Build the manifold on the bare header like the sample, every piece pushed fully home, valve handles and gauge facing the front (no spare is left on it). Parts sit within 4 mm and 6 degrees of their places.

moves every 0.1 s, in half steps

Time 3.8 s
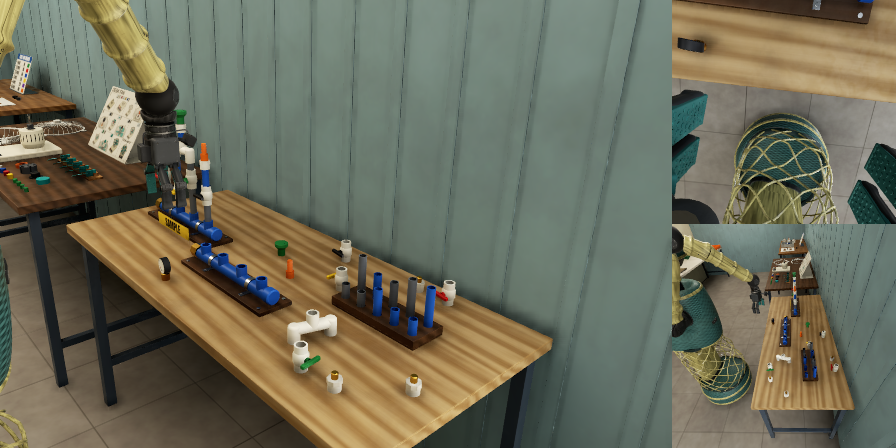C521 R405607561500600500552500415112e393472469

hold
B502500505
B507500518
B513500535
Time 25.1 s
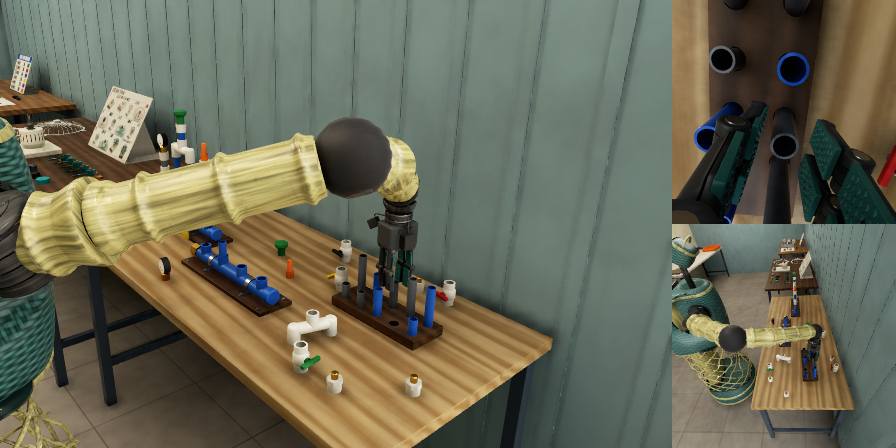C521 R537656564500600500586500551036e505552456

R498542501e506522508
R497528499
R499516498
R500506500
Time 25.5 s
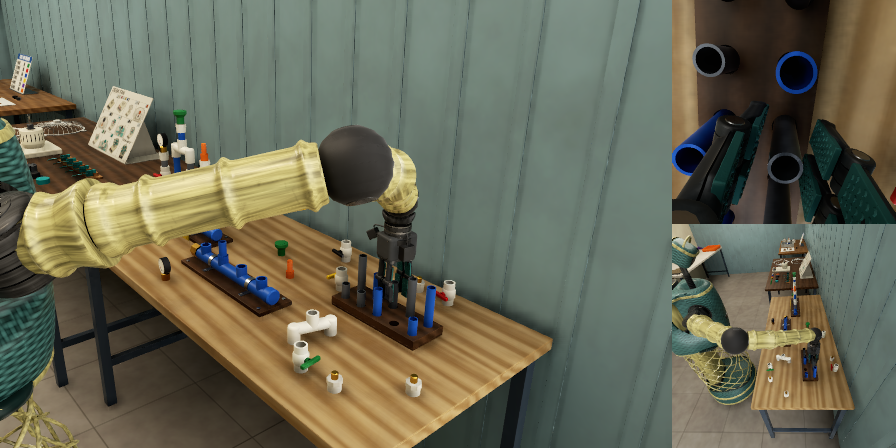C521 R537662564500600500586500551036e506556457

hold
hold
R498498501500500500463
hold
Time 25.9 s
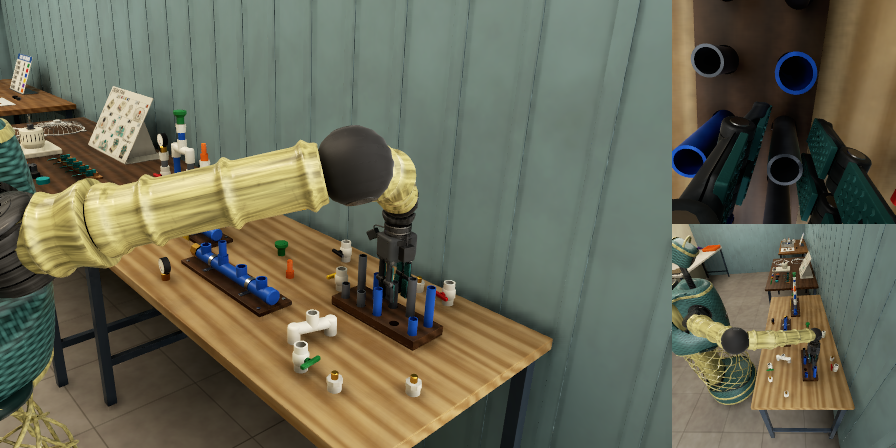C521 R537662564500600500586500551022e506556457

hold
hold
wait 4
R497498499
hold
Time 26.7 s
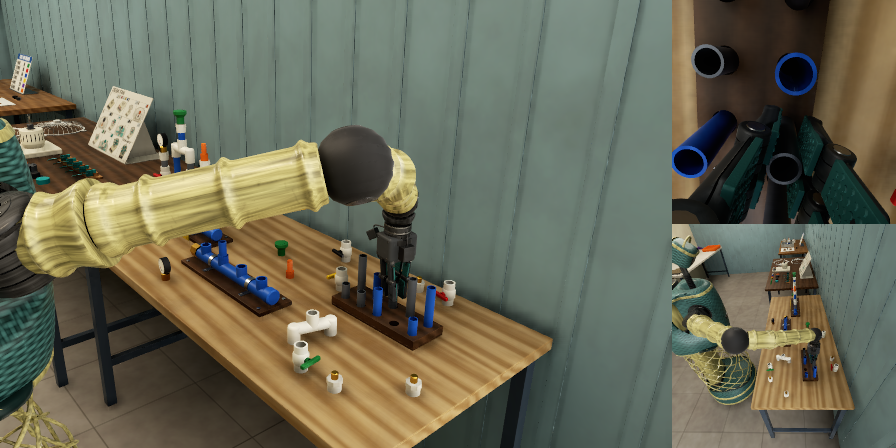C521 R537662564500600500586500551016e506556457

hold
hold
R500486500
R500468500
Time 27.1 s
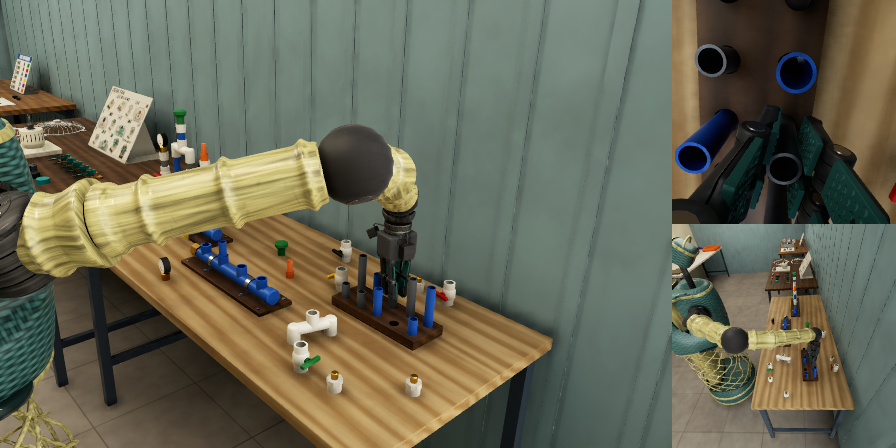C521 R537660564500600500586500551016e506555457

R498440501500502500500
R494416502500508500500e491468484
R476408504500522500500e489462484
R451414507498538501500e485454486
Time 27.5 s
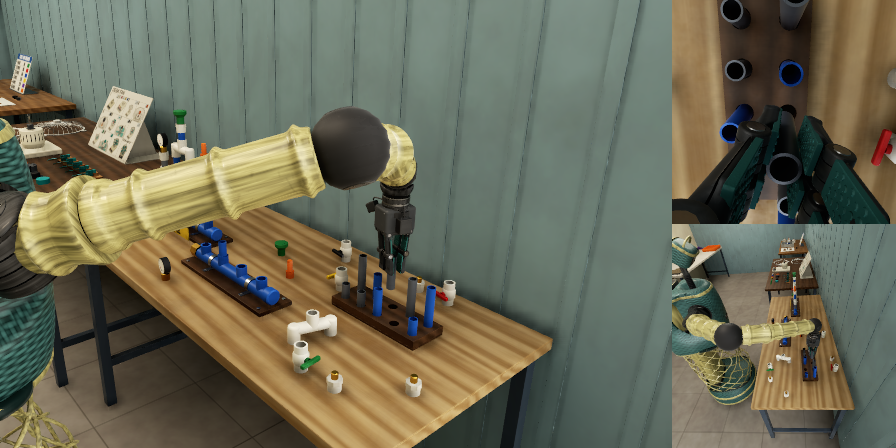C521 R533642564500600501591500540016e504548453

R420432514498548501500e483452497
R393452521498552501500e482452505
R379476523500554500500e481454515
R375490523501556502500e482456523
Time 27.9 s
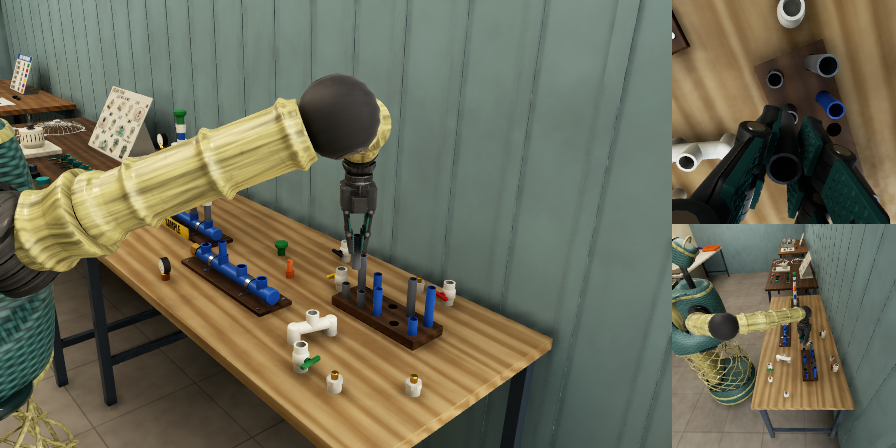C521 R510634568501600500600499501016e500538454

R373498524499556503500e481460533
R375502523499556503500e480460541
R373504524501554502500e476456546
R374504522501554502500e472456551
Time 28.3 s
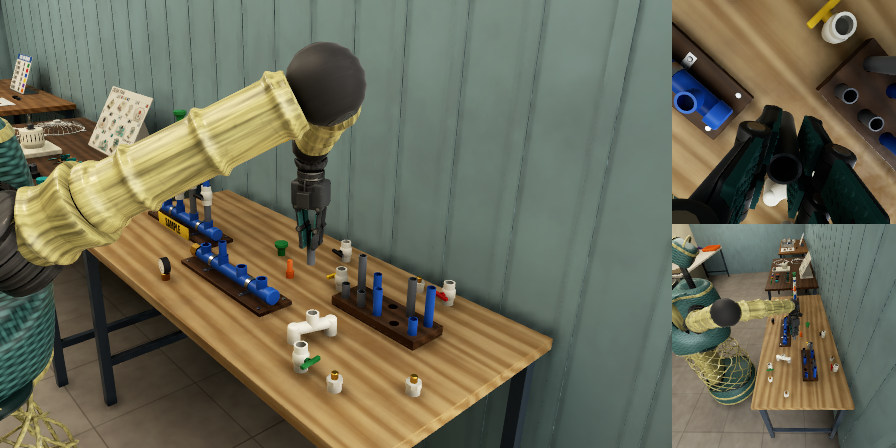C521 R483634573501600500592499460016e495528462

R378508521499552503500e469458558
R388514521499550503500e469462560
R408520518501542502500e473470555
R430522512501532502500e479480546
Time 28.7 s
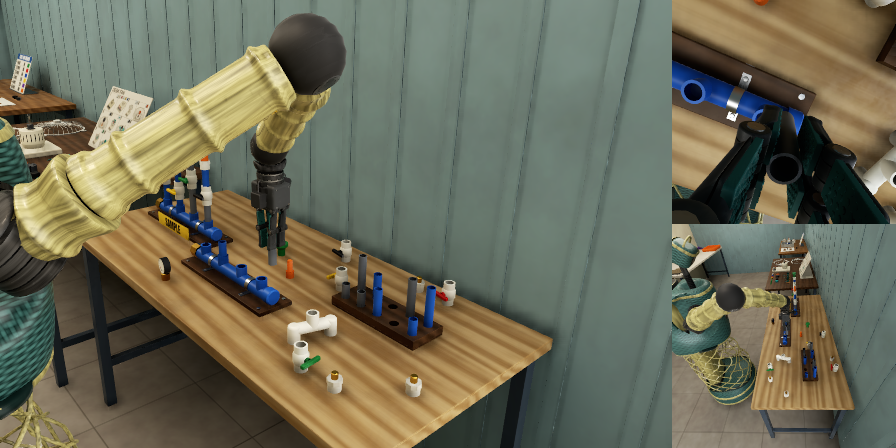C521 R461637577501600500573499432016e488519475

R459522507501522502500e487492534
R481520504501512502500
R494512502501506502500
hold
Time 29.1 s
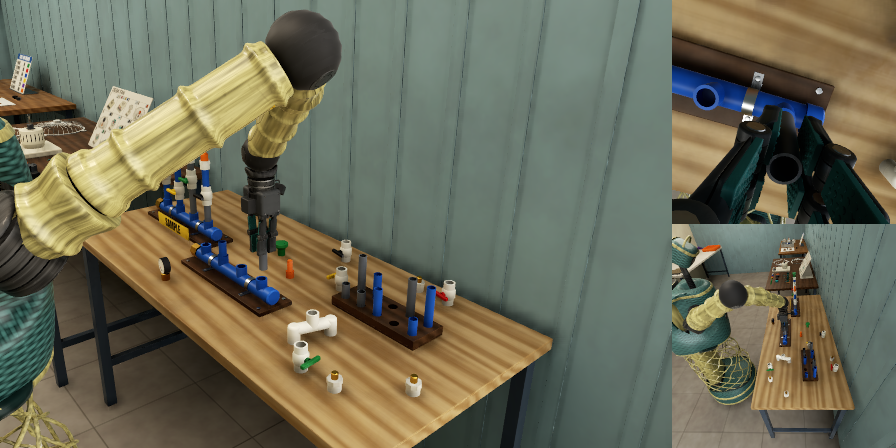C521 R457641578500600500566500425016e486518480

hold
hold
R496508498
R493516493
R493520493
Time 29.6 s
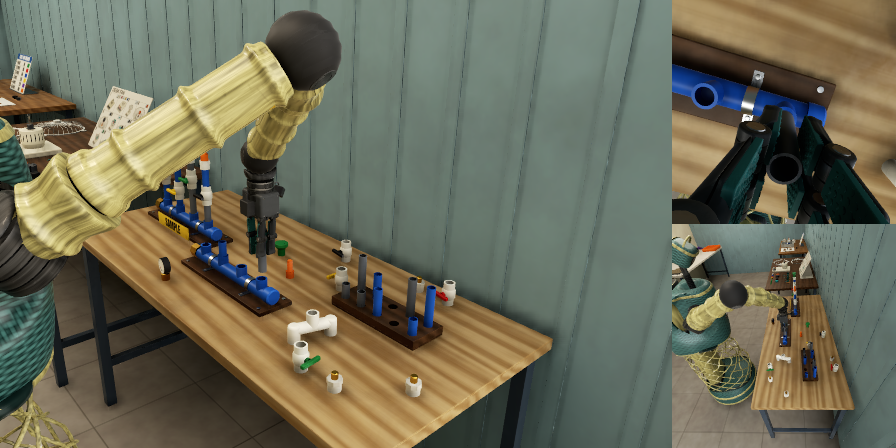C521 R456643577500600500567500425016e486518481

R495518496
R498518497
R499520498e502510510
R500522500e504512509
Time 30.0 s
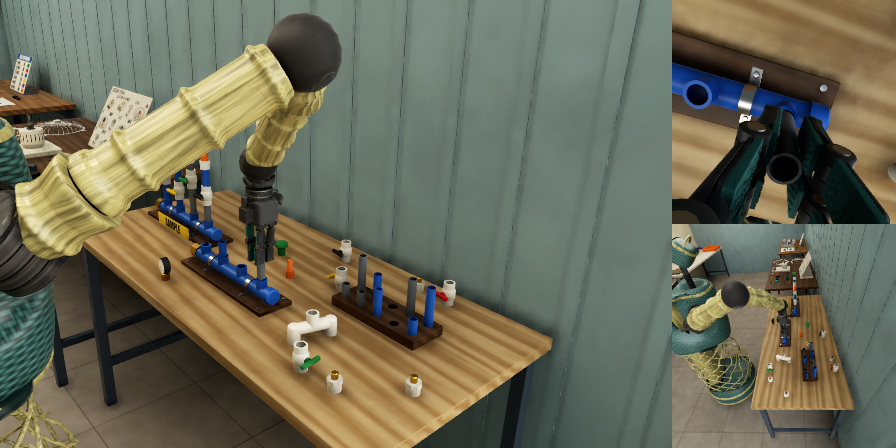C521 R456647576500600500567500425016e487520482

R500524500e504512512
R498526501e502512513
R498530501e503512515
R500528500e504512512
